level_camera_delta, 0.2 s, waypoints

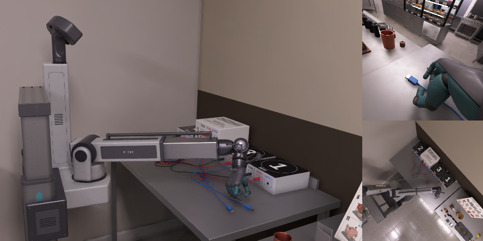R 283 655 1323, 34 92 -21, -65 6 -76, 10, tips 18 27 104, 18 68 105, 6 36 86, -8 31 78, -18 32 70. Base. Camera 683, 1 24 97, 100 -3 0

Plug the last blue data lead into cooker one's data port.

R501501499t500500500i499499500m500500499r500500499l500500501 B500500500
